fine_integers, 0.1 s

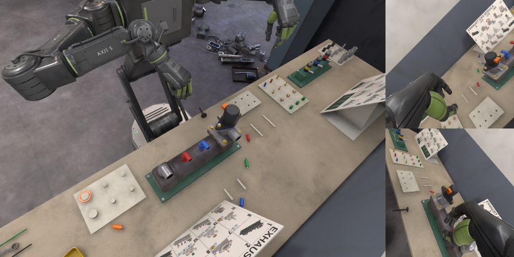R 375 -114 279, 4 -5 -100, 83 56 0, 14, tips 15 32 125, 24 61 126, 6 61 125, -10 41 65, -22 39 59. L 430 236 385, 0 0 -100, -99 17 0, 15, tips 15 -26 124, 15 -67 125, 7 -44 74, -10 -40 66, -21 -39 60. Base. Camera 769 -378 821, -40 35 -85, 58 81 6
37515,-11442,27906,14480,27255,-433,1359,1479,3240,12457,2414,6103,12561,591,6095,12514,-1022,4119,6508,-2169,3895,5916,43000,23646,38469,20290,-23973,-29,1456,1502,-2596,12414,1492,-6722,12515,668,-4383,7433,-981,-3993,6555,-2102,-3930,5976,0,0,0

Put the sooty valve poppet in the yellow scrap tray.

36281,-8483,25813,12368,28133,-424,1843,1479,2940,12457,2414,6403,12561,591,6395,12514,-1026,4035,6560,-2142,3911,5919,42995,23642,38456,20285,-23964,-20,1404,1517,-2592,12411,1481,-6728,12513,664,-4383,7443,-984,-3993,6520,-2156,-3938,5905,4,7,1
